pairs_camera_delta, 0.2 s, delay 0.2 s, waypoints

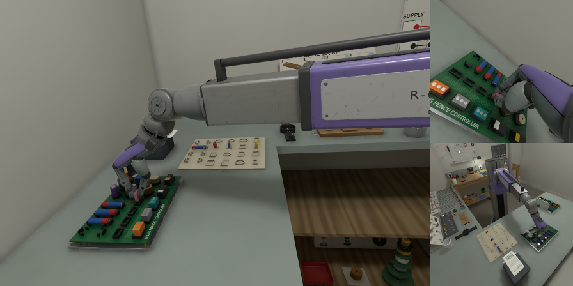R -189 115 626, 10 92 37, -99 4 16, 3, tips 15 38 122, 23 56 122, 6 56 123, -7 28 65, -17 31 57. Base. Camera 376, -10 -92 -38

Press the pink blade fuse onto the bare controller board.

position x=+2 y=+9 z=+3 rotation rx=-1.0 ry=+0.1 rz=-0.4 grip=-3 thumb thumb_x=+2 thumb_y=+17 thumb_z=-7 index index_x=-2 index_y=-7 index_z=-3 middle middle_x=+0 middle_y=-8 middle_z=-4 ring ring_x=+0 ring_y=+0 ring_z=-1 little little_x=+1 little_y=+0 little_z=+1 | base forward=+0 left=+0 turn_left=+0.0
